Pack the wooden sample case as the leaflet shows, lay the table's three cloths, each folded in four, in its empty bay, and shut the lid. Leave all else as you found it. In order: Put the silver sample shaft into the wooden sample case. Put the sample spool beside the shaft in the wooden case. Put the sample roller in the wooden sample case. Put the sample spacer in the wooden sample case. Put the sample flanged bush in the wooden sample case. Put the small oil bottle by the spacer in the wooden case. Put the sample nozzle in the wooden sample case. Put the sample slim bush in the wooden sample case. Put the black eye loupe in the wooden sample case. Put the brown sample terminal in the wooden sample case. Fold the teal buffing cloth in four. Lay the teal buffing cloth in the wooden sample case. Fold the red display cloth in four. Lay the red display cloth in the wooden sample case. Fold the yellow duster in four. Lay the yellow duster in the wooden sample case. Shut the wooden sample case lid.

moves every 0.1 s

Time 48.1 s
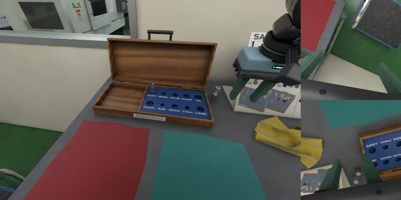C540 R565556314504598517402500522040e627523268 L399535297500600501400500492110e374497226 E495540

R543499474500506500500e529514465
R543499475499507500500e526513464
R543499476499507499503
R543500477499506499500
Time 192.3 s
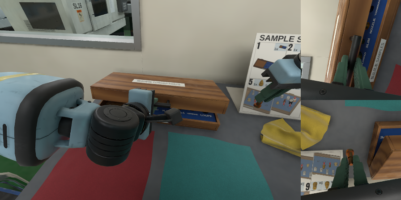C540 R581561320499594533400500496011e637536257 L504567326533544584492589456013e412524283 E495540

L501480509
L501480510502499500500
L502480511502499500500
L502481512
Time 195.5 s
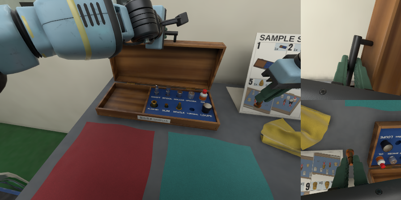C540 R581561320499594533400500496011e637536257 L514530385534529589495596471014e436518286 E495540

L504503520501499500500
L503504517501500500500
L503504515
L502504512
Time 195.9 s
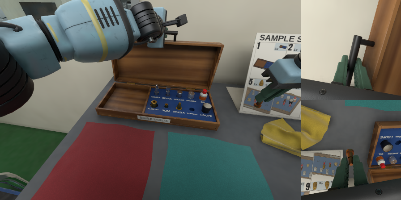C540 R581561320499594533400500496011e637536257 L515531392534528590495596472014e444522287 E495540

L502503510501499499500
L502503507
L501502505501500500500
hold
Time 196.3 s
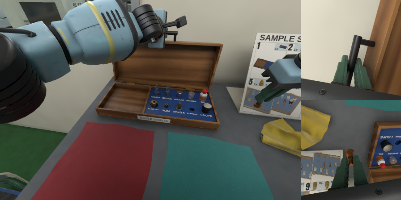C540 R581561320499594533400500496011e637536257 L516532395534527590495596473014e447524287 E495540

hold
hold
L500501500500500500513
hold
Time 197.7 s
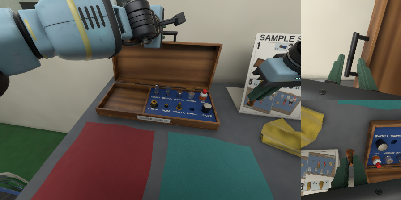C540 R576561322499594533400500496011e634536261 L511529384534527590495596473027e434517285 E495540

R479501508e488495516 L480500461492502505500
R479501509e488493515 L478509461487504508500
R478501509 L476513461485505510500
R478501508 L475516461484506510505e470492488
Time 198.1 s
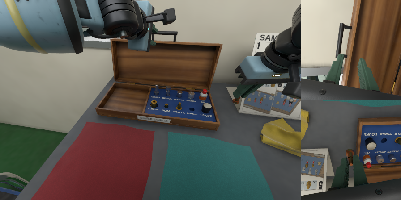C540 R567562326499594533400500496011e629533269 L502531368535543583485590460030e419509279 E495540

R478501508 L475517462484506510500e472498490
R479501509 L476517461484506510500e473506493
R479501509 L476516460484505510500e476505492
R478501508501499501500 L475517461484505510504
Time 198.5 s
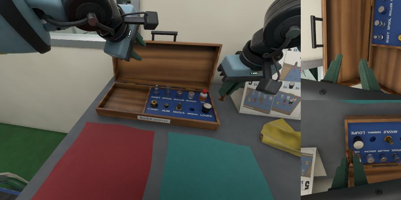C540 R558562329499594533400500496011e622532276 L491538351533565569469576443035e407510275 E495540

R478501508 L474516461484506510500
R479501508 L475515460484506510500e481506493
R479502508 L474515460484506510500e482508494
R481503508 L474516460484506510505
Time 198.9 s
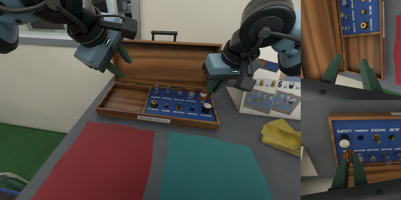C540 R549563333498594533400500495011e616531281 L480544334527582550454556431039e399511272 E495540

R484506507 L474515460484505510500
R486509506 L475514459484505510500
R489513505 L474514459484506510500
R493517504 L474514459484506510504e488510496
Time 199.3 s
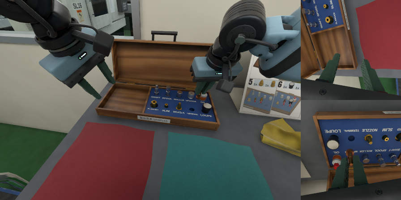C540 R543566336498594533400500495011e611532285 L469551317517594529442533425044e392512268 E495540

R496519503 L474513461485505510500e489511497
R498520502 L475512463485505509500
R499518501 L479510467487505508500
R499514501 L483508473489504507500
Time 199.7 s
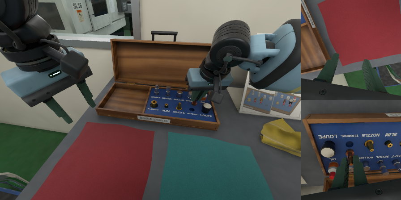C540 R541575337498594533400500495011e611536286 L459556301505599509434510426048e387516265 E495540

R500510501 L488506481492502505500
R500507501 L492504487494502503503
R500504500 L496502493
L498501498
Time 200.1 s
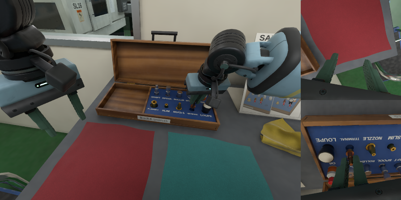C540 R541578337498594534400500495011e611538286 L455558295500600500431500427051e386517264 E495540

hold
hold
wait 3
R500501500
R500502500
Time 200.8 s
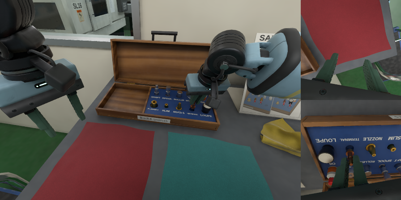C540 R541578337498594534400500495011e611538286 L455558295500600500431500427051e386517264 E495540

R499503500
R499503499
R499503499
R500503500
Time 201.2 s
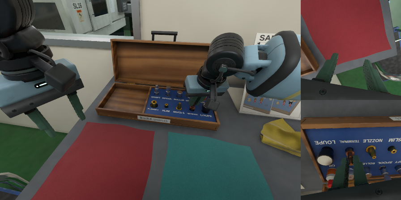C540 R541580337498594534400500495011e611539286 L455558295500600500431500427051e386517264 E495540

hold
hold
R500500500
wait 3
R500501500
R500502500
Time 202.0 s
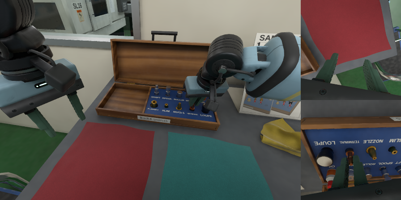C540 R541580337498594534400500495011e611539286 L455558295500600500431500427051e386517264 E495540

R500502500
R500502500
R500503500
R500504500
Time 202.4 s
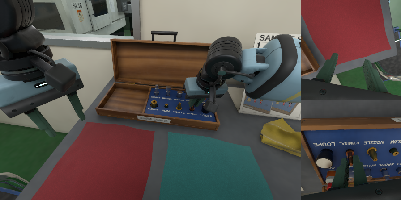C540 R541581337498594534400500495011e611539286 L455558295500600500431500427051e386517264 E495540

R500504500
R500503500
R500503500
R500503500
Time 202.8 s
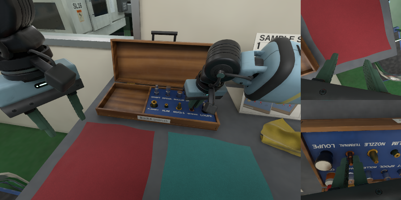C540 R541583337498594534400500495011e611540286 L455558295500600500431500427051e386517264 E495540

R500503500
hold
R500501500
hold
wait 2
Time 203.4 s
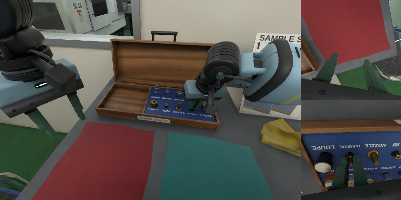C540 R541584337498594533400500495011e611541286 L455558295500600500431500427051e386517264 E495540

R500500500500500500511
hold
hold
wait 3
R500495499
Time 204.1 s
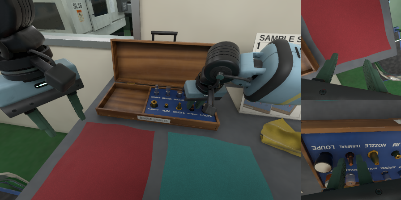C540 R541584337498594533400500495022e611541286 L455558295500600500431500427051e386517264 E495540

R500488499
R500481499
R500475498
R501469496
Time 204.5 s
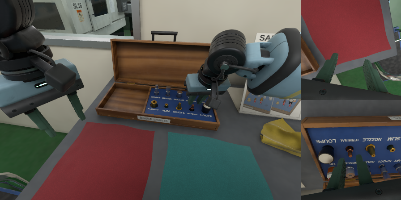C540 R541578336498594534400500495022e611537286 L455558295500600500431500427051e386517264 E495540

R503468493499501500504
R507474487497506500500e503484495 Le500500500
R512483480495511501506
R517491474494514502500
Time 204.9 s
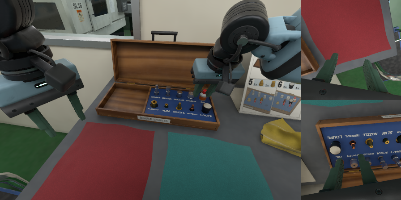C540 R544565331500595530400499503030e612531284 L455558295500600500431500427051e386517264 E495540

R519496470494515503504
R520498469493515502500
R520499469493515502504
R519499469493516502500
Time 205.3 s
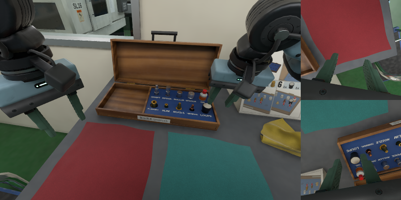C540 R551564319502598522403497523038e619532279 L455558295500600500431500427051e386517264 E495540

R519499468493515502504
R519498469493515502500e519498481
R520498469493515502504
R519498469493515502500
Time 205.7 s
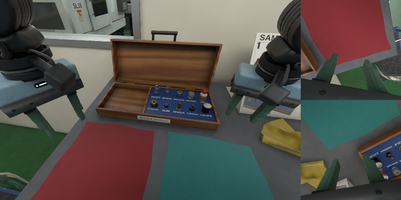C540 R560563304503599511412497548046e627531271 L455558295500600500431500427051e386517264 E495540

R517498471493514502503
R515499476494512502500
R512499480495510502500
R509499485496507501500
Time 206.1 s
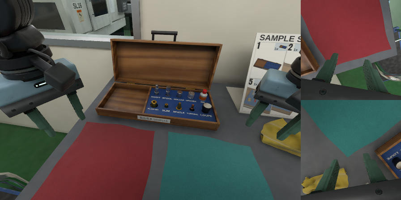C540 R567563293501600502422499563049e633533263 L455557295500600500431500427051e386517264 E495540

R506499490498505500500
R503500495499502500500
R501500499
hold
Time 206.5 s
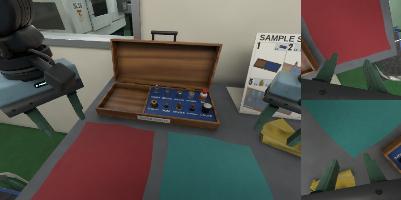C540 R568563290500600500425500566049e634533261 L455557295500600500431500427051e386517264 E495540

hold
B499500499
B493501490
B483504474
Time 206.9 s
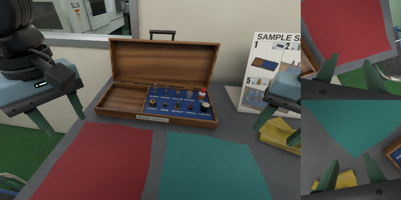C540 R568563290500600499425501566049e634533262 L455558295500600500431500427051e385516263 E495540

B471507456
B463509443
B459509438
B461509440
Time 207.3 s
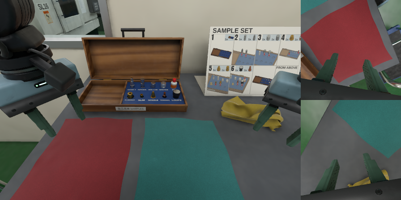C540 R568563290500600500425500566049e633533267 L455557295500600500431500427051e384517264 E495540

B467508449
B476506462
B488503481
hold
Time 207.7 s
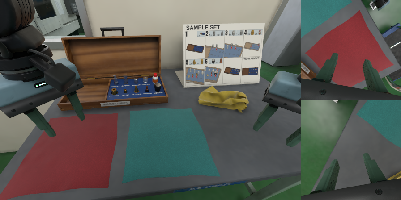C540 R568563290500600500425500566049e634533262 L455557295500600500431500427051e386517265 E495540

hold
hold
hold
hold
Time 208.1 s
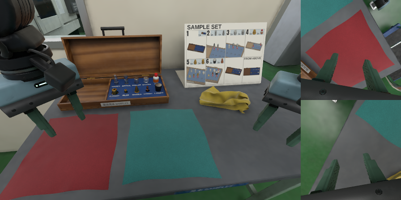C540 R568563290500600500425500566049e634533261 L455557295500600500431500427051e386517264 E495540

hold
hold
E500504
E501520
E503542
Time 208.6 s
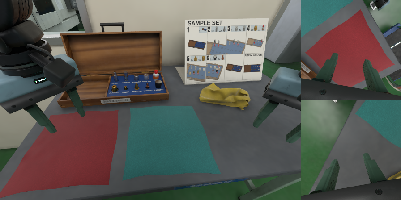C541 R568562290500600500425500566049e634533261 L455557296500600500431500427051e386516265 E495541

E504554
E504546
hold
hold
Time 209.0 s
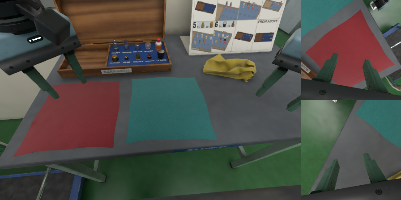C553 R569558291500600500426500567049e635529261 L456553298500600500430500429051e386512269 E496553

hold
hold
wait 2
R498501500500498500500 L502502499500502500500
R495503499500496500500 L505505498500504500500
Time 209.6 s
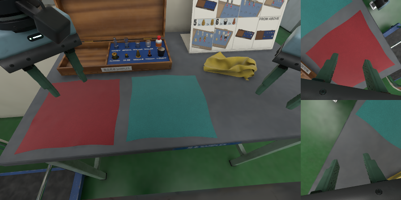C553 R569558291500600500425500566049e635528261 L456554298500600500429500430051e386512269 E496553

R491505498500494500500 L509508497500506500500
R488507498500492500500 L512511496500508500497
R485510498500489500500 L516515494500512500500
R482511497500486500497 L519517493500514500500
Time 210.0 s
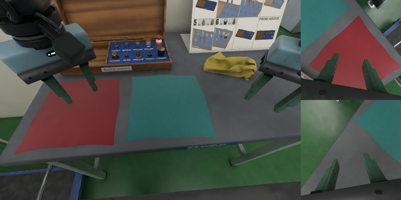C553 R564562290501600500417501555047e632529265 L462559296500600500419500441048e389514272 E496553

R480512496500485500500 L521518493500515500500
R480512497500485501500 L522519492500515500500
R480513497500485501500 L522520492500516500500e516506513
R479513496500485500500 L522519492500516500497e515505512
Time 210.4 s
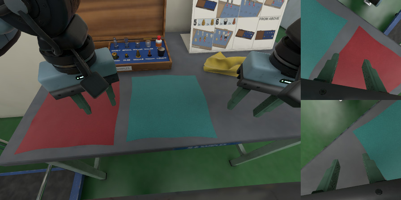C553 R556566289500600500407500538046e628530271 L470566293499600500409500458048e396517278 E496553

R479513496500485500500 L524519491500516499500e518507513
R479513496500485500500 L526519490500515499500e521508514
R479516496500485500500 L529519489500515500500e525507515
R480518497500486501500 L529518489500514500500
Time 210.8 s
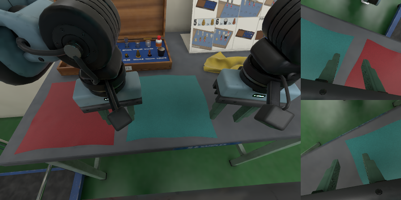C553 R546573287501600500401501513046e621532278 L483575288500600500401500483045e405520284 E496553

R482518498500488501500e487506512 L526515490500512500500
R485516498500490500500e487504511 L522512491500510500500
R489513498500492500500 L516509493500508499500
R493509499500495500500 L511506496500505499500
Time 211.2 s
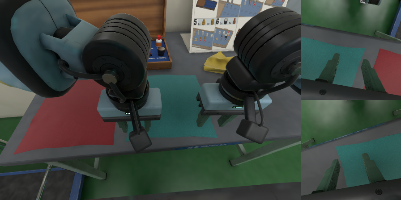C553 R540579286500600500400500499046e616534283 L491580285500600500400500497045e414522288 E496553

R496504500 L506502498
hold
hold
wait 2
R500501499 L499501500
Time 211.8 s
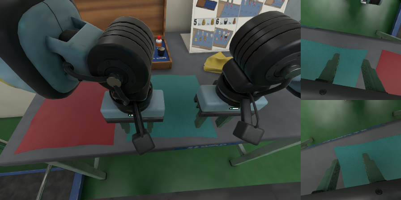C553 R540580286500600500400500499046e615535284 L492580285500600500400500498045e416523289 E496553

R500502499 L499503500
R501504499 L500504500
R501506498 L500505499
R501508498 L500507499
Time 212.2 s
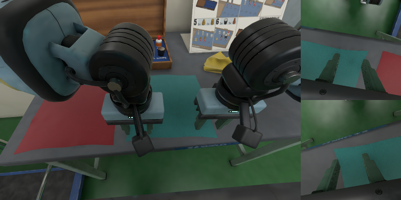C553 R540582286500600500400500499046e616536283 L492582284500600500400500498045e416524289 E496553

R501508498500499501500 L499508499
R501509497 L499509499
R501510497 L499509498
R501510498 L499509499500501500500
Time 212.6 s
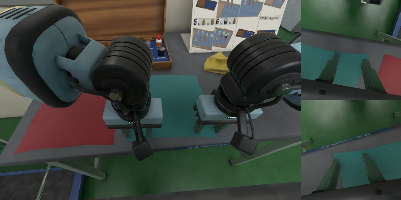C553 R540586285499600500400499498046e617538283 L492586284500600500400500498045e415526289 E496553

R501509498 L500509499
R501508499 L500507500
R500507500 L500506500
R500505500 L500505500
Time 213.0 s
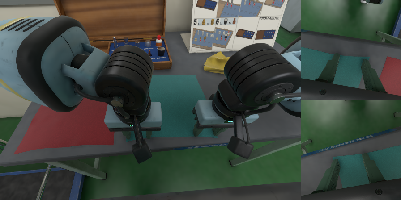C553 R540589284499600500400499498046e617540283 L492589284500600500400500499045e415528289 E496553

R500503500 L500503500
L500501500
R500501500500500500497
hold
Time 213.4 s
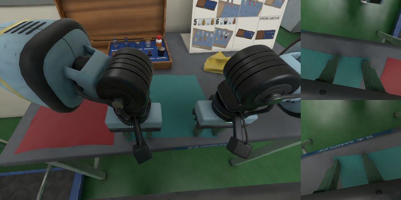C553 R540590284500600500400500498043e617541283 L492589284500600500400500499045e416528290 E496553

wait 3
R500502500 L500502500
R500503500500500500503
L500503500
hold
